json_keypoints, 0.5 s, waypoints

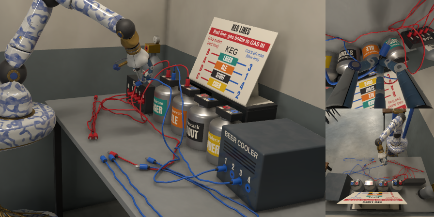R 547 -196 1017, 48 22 -85, 48 74 47, 2, tips 0 -13 147, 5 5 148, -6 5 146. Base. Camera -202 -1684 1478, 46 82 -33, 88 -47 6
{"arm": {"points": [489.4, -222.9, 1118.7, 541.7, -204.4, 1011.8, 552.6, -187.8, 1022.3], "thumb": [0.0, -13.2, 147.5], "index": [4.8, 5.0, 147.5], "middle": [-5.9, 4.7, 146.3]}, "base": [0.0, 0.0, 0.000]}

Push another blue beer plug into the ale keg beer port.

{"arm": {"points": [529.1, -242.7, 1136.6, 626.4, -240.0, 1065.6, 626.3, -220.3, 1069.0], "thumb": [0.0, -2.4, 142.6], "index": [-8.0, -4.0, 138.6], "middle": [4.2, -2.3, 139.4]}}
